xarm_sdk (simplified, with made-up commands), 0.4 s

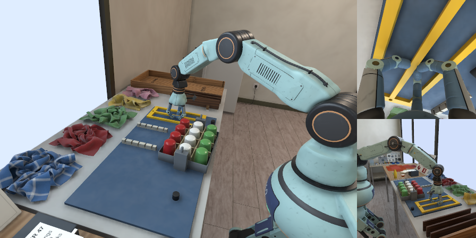R 497 -398 809, 0 0 -100, 0 100 0, 8, tips 0 -21 132, 6 5 131, -5 5 132. Base. Camera 265 562 1331, 20 -86 -47, -96 -26 8
arm.set_servo_cartesian([497.3, -398.1, 808.6, 179.9, -0.2, -179.8])
arm.set_gripper_position(50)
arm.move_thumb(0.0, -21.1, 132.4)
arm.move_index(6.3, 5.4, 131.2)
arm.move_middle(-4.9, 5.3, 131.7)
base.move(0.0, 0.0, 0.0)

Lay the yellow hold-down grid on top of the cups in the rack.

arm.set_servo_cartesian([497.1, -397.9, 831.3, 180.0, -0.2, -179.8])
arm.set_gripper_position(57)
arm.move_thumb(0.0, 0.9, 118.4)
arm.move_index(-15.8, -9.6, 107.2)
arm.move_middle(16.1, -10.7, 107.7)
base.move(0.0, -0.2, 0.0)
